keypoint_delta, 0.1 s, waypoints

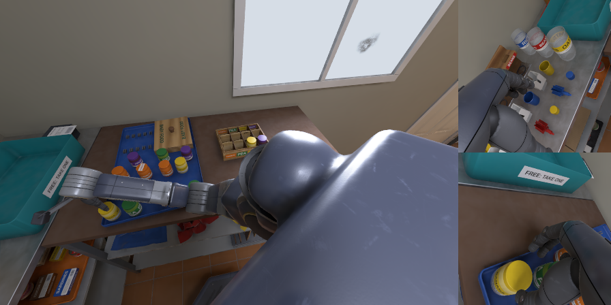R -455 552 268, 0 100 0, -83 0 55, 56, tips 15 11 125, 24 82 126, 6 83 126, -10 40 66, -21 39 59. L -526 316 -151, 0 100 0, 90 0 -43, 96, tips 15 12 123, 21 -106 124, 4 -106 125, -13 -107 122, -28 -104 102. Base. Head -56 47. Camera 662, 0 73 68, 100 0 0

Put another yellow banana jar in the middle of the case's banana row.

R500519500504500498497501503t500500500i500500500m500500500r500500500l500500500 L500500500 B500500500 E501500
